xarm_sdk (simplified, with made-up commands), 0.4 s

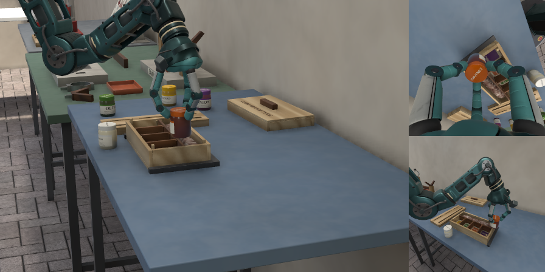R 334 -347 132, 0 0 -100, -18 98 0, 38, tips 0 -29 152, 24 14 152, -22 13 152. Base. Camera -299 -1626 491, 46 84 -28, 88 -48 -2
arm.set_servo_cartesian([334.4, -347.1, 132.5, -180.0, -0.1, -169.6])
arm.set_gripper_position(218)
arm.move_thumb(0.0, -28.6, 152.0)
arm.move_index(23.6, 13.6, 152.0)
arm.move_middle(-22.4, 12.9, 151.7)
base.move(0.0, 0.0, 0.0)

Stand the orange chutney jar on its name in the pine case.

arm.set_servo_cartesian([329.1, -258.5, 125.4, -180.0, -0.3, -162.2])
arm.set_gripper_position(135)
arm.move_thumb(0.0, -17.3, 148.2)
arm.move_index(7.4, 4.1, 145.1)
arm.move_middle(-8.4, 3.9, 144.7)
